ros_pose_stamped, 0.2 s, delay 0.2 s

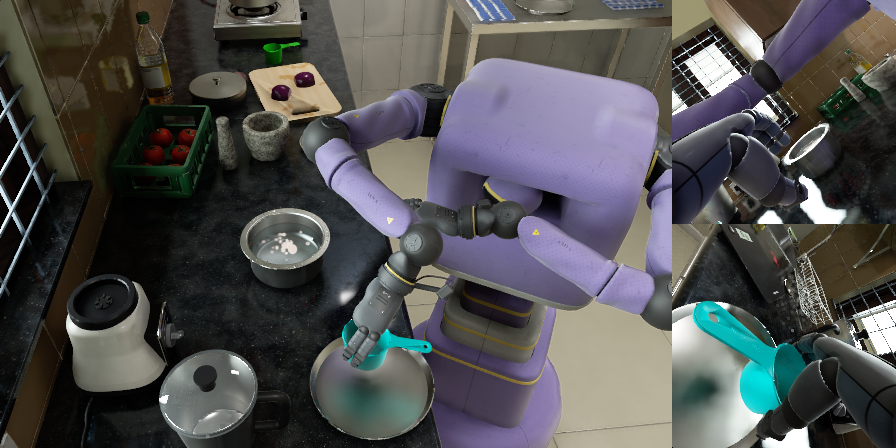R 608 -173 91, -1 -34 -94, 99 -10 2, 71, tips 15 -2 106, 26 84 106, 7 84 106. L 367 -195 144, 16 -62 -77, -20 74 -64, 50, tips 17 -7 106, 26 -73 106, 7 -73 106. Camera 1177 43 899, -68 -32 -66, -43 90 0
right_pose: {position: {x: 0.6075, y: -0.1734, z: 0.0907}, orientation: {x: 0.732, y: 0.660, z: -0.119, w: 0.122}}
right_gripper: {position: 0.0706}
right_thumb: {thumb_x: 0.0153, thumb_y: -0.0020, thumb_z: 0.1060}
right_index: {index_x: 0.0263, index_y: 0.0842, index_z: 0.1065}
right_middle: {middle_x: 0.0072, middle_y: 0.0842, middle_z: 0.1065}
left_pose: {position: {x: 0.3671, y: -0.1951, z: 0.1442}, orientation: {x: -0.123, y: 0.933, z: -0.335, w: 0.040}}
left_gripper: {position: 0.0501}
left_thumb: {thumb_x: 0.0171, thumb_y: -0.0073, thumb_z: 0.1061}
left_index: {index_x: 0.0263, index_y: -0.0730, index_z: 0.1064}
left_middle: {middle_x: 0.0072, middle_y: -0.0731, middle_z: 0.1064}

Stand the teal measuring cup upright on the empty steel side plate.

right_pose: {position: {x: 0.6258, y: -0.1470, z: 0.0595}, orientation: {x: 0.698, y: 0.695, z: -0.113, w: 0.127}}
right_gripper: {position: 0.0560}
right_thumb: {thumb_x: 0.0176, thumb_y: 0.0283, thumb_z: 0.1068}
right_index: {index_x: 0.0263, index_y: 0.0569, index_z: 0.1036}
right_middle: {middle_x: 0.0072, middle_y: 0.0672, middle_z: 0.1057}
left_pose: {position: {x: 0.3670, y: -0.1951, z: 0.1443}, orientation: {x: -0.123, y: 0.933, z: -0.335, w: 0.040}}
left_gripper: {position: 0.0503}
left_thumb: {thumb_x: 0.0172, thumb_y: -0.0074, thumb_z: 0.1061}
left_index: {index_x: 0.0263, index_y: -0.0735, index_z: 0.1067}
left_middle: {middle_x: 0.0072, middle_y: -0.0728, middle_z: 0.1066}
